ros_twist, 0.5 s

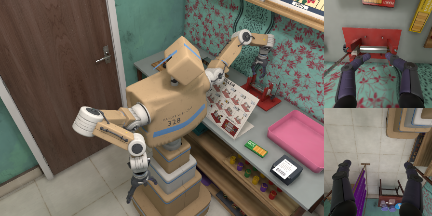R 275 -383 228, 0 0 -100, 0 100 0, 126, tips 0 -74 146, 0 74 147. L 11 762 190, 1 0 -100, -100 -5 -1, 35, tips 0 26 146, 0 -25 146. Base. Camera 833 -673 1345, -58 43 -69, 60 80 -2

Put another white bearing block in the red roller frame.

right_twist: {linear: {x: -0.001, y: 0.000, z: 0.000}, angular: {x: 0.00, y: 0.00, z: 0.00}}
right_gripper: {position: 0.126}
right_thumb: {thumb_x: 0.000, thumb_y: 0.000, thumb_z: 0.000}
right_index: {index_x: 0.000, index_y: 0.000, index_z: 0.000}
left_twist: {linear: {x: -0.001, y: 0.000, z: 0.000}, angular: {x: 0.00, y: 0.00, z: 0.00}}
left_gripper: {position: 0.035}
left_thumb: {thumb_x: 0.000, thumb_y: 0.000, thumb_z: 0.000}
left_index: {index_x: 0.000, index_y: 0.000, index_z: 0.000}
cmd_vel: {linear: {x: -0.207, y: -0.051}, angular: {z: -0.008}}
